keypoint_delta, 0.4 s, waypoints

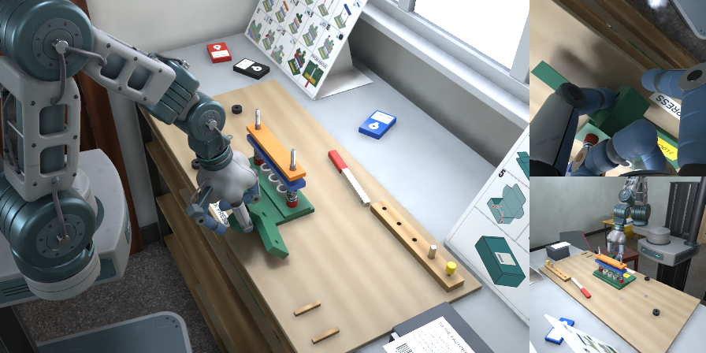R -52 761 754, 24 97 8, -31 0 95, 26, tips 0 -17 159, 47 0 157, 0 28 158, 23 0 98. Base. Camera 826, -1 66 75, 100 2 0

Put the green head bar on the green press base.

R504494502495500514505500486t500512494i500500500m500485494r500500500 B500500499
